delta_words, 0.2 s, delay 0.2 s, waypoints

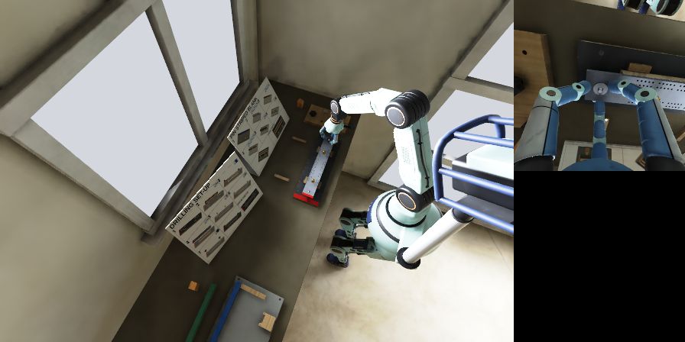R 355 1172 823, 1 100 -1, -72 0 -69, 30, tips 0 -23 147, 20 12 147, -20 12 147. Base. Camera 1238, -3 88 47, 100 3 0

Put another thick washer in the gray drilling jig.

R right 3 up 27 away 76 cw 15 open 3t500499500i501500500m499500500 B500500500
